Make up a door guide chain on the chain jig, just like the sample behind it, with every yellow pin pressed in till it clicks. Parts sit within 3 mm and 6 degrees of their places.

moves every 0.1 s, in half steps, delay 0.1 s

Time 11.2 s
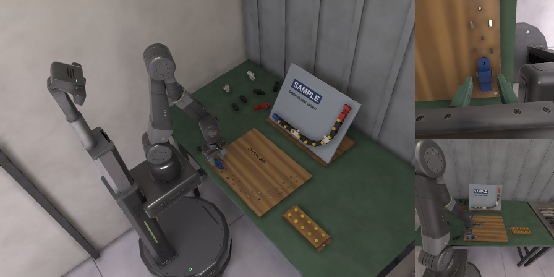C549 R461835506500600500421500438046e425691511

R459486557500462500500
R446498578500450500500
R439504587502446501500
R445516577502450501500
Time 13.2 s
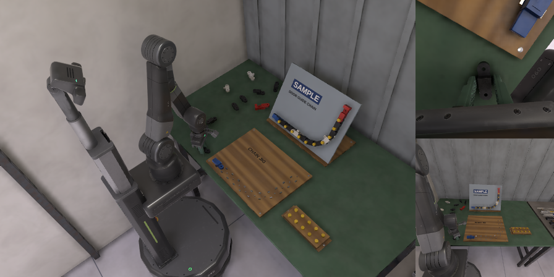C549 R445845529500600500465500406021e427696532

hold
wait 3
R498490499
R498476499
R503458497500502500500
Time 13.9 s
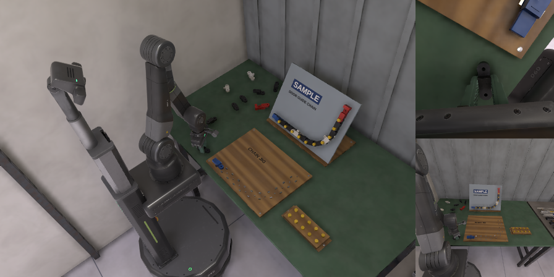C549 R445843529500600500465500406021e423694529

R505446491500504500500
R515448476500510500500
R527458460500520500500
R545476438499530502500
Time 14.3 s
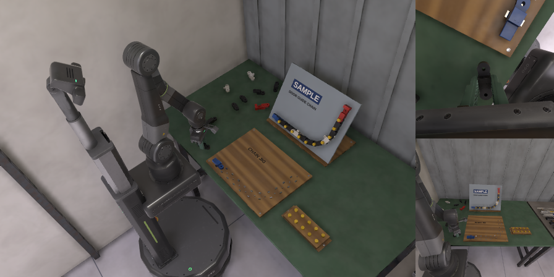C549 R447833526500600501460501409021e414690516

R557492418497538500500
R567500407498546499500
R568502403498550499500
R559506413497544500500
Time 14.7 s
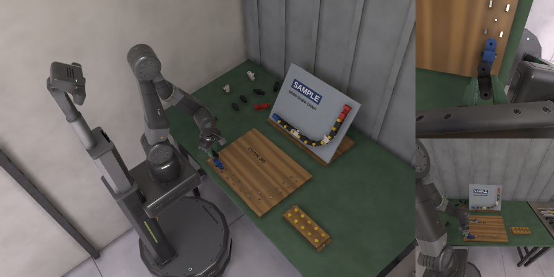C549 R460831509500600502435501424021e417690510

R547514430497534500500
R532524454496522499500
R518532473498512499500
R509528489498506499500
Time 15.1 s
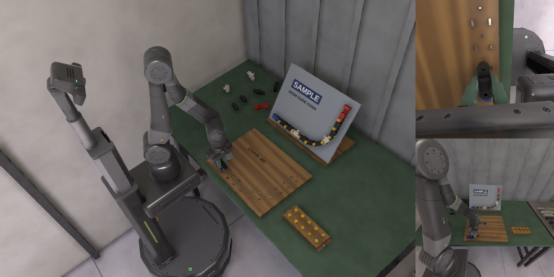C549 R469835496500600500420500440021e429692507

R503520497
hold
hold
hold
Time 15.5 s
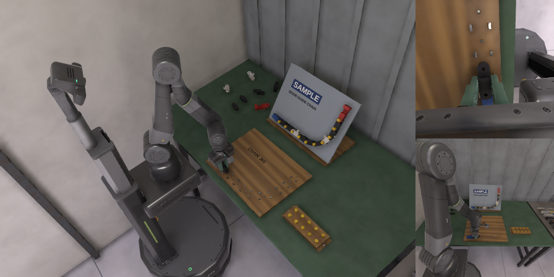C549 R469838495500600500419500442021e436694507

R496508502
R496514502
R499514502
R499512502
R499508502
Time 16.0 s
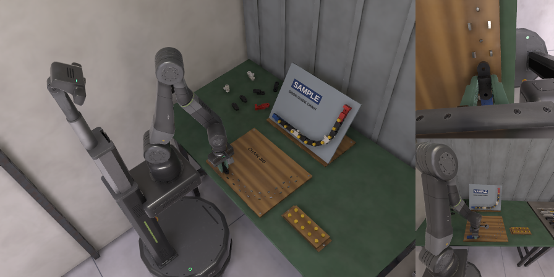C549 R469841495500600500419500442021e439696508

R499506502500500500513
hold
hold
hold
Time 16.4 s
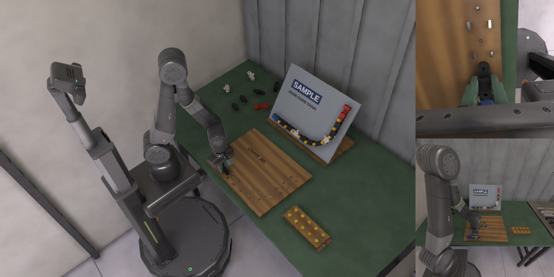C549 R469842495500600500419500442021e441696508

hold
hold
hold
hold
R498488499
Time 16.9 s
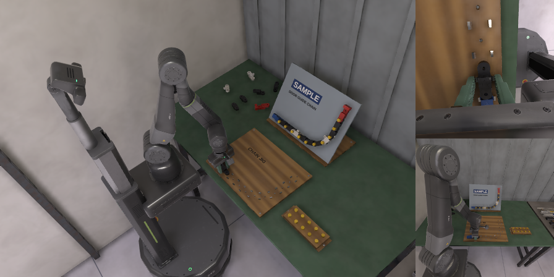C549 R469842495500600500419500442034e441696508

R499474502500498500512
R497460513500492500500
R494456529500484500500
R489470559500466500500
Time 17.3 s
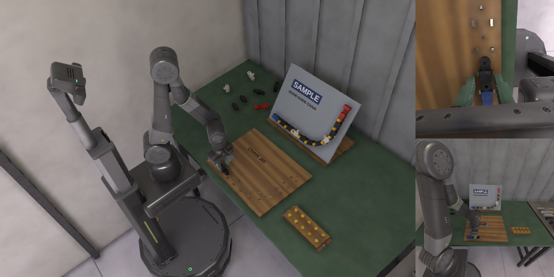C549 R469836497500600500421500439034e434694508

R485488588500448500500
R482496613500434500500
R477498631502426501500
R475500639502422501500
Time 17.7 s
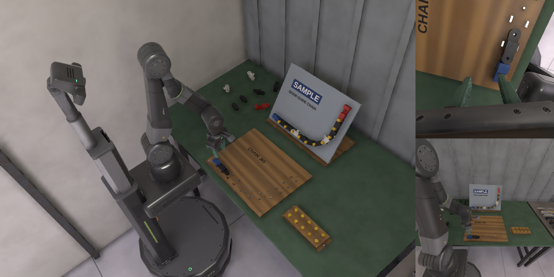C549 R465833520500600499458499409046e423691516

R477502641503420500500
R477500641503420500500
R477500641502420501500
R477502638502422501500
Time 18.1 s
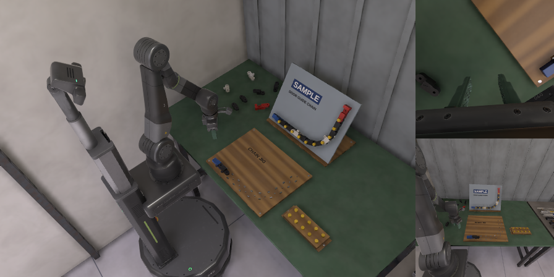C549 R460833550500600499515499401046e421693528

R479504632502426501500
R482514611502436501500
R485526585502450501500
R493528552502470501500
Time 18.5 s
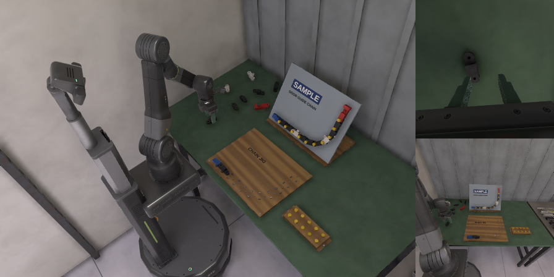C549 R456835572500600499555499416046e420696538

R498520524503484500500
R499510507
hold
hold
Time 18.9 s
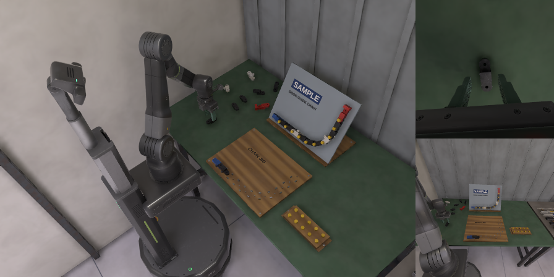C549 R455839577500600500563500423046e421699546

R500500497
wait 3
R500500497
hold
R500498497
hold
hold
R501514498
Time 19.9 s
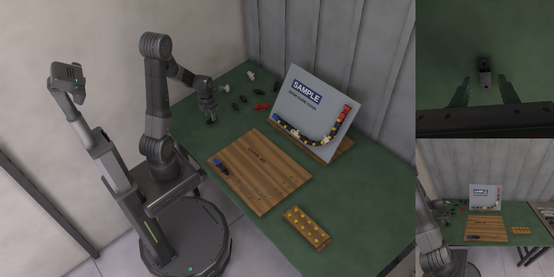C549 R455839577500600500563500422046e422699546

R503528497500500500484
R503530497
R500522497
R498512499
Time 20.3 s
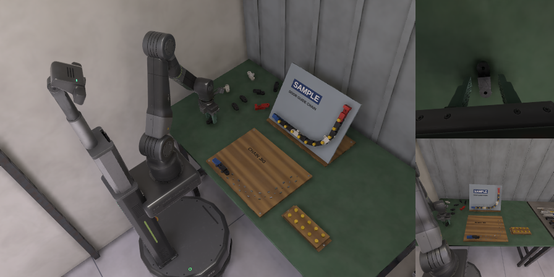C549 R456844576500600500563500422031e424702551

hold
hold
R500498497502500501482
hold
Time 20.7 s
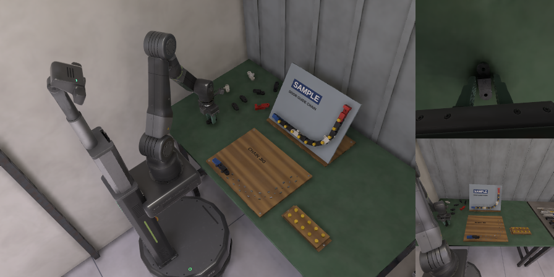C549 R455845576500600500563500423021e424703551

hold
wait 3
R498488499
R500474497
R501454493500502500500
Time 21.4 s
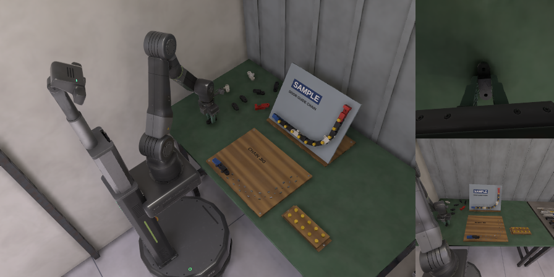C549 R456844576500600500563500422021e424702550

R502442486500506500500
R507446464500518500500
R511462438500530500500
R518480408500546500500
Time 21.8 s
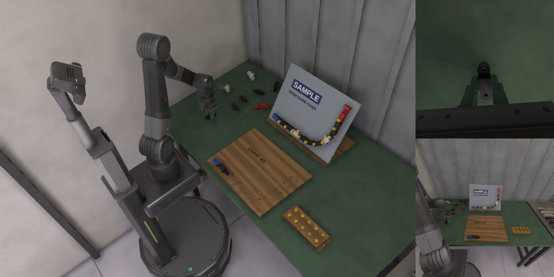C549 R456834573500600501558501419021e420696539

R524494386497558500500
R527500373497564500500
R528500369498568499500
R528500366498570499500
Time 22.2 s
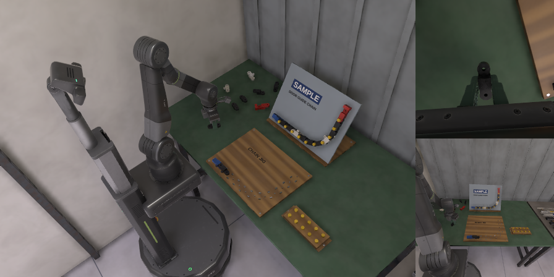C549 R461831551499600500523501403021e421693527

R528500366498570499500
R528500366498570499500
R528500366497570500500
R530500367497568500500
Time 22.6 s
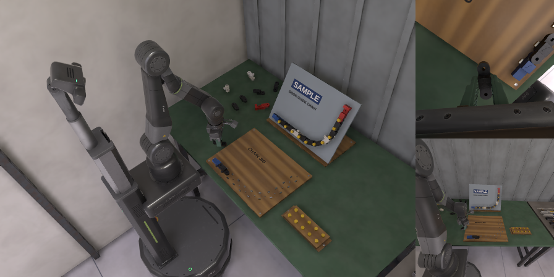C549 R467831523500600501472501404021e423691516

R530500370497566500500
R525504385497560500500
R520510403497550500500
R515522434496534499500
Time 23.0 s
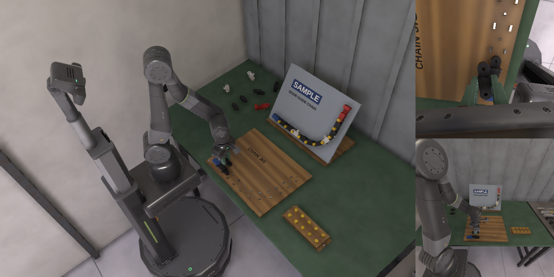C549 R473831496499600501431501428021e429692506

R508530460497520500500
R504530483498510499500
R502520494
R500510500
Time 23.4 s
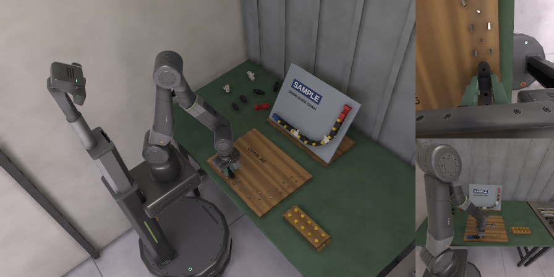C549 R476837486500600500419500442021e438695502

hold
hold
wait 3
R497498503
hold
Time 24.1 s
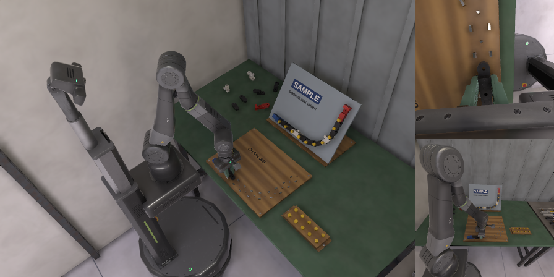C549 R476838486500600500419500442021e440696502

R497500503
hold
hold
R500506500
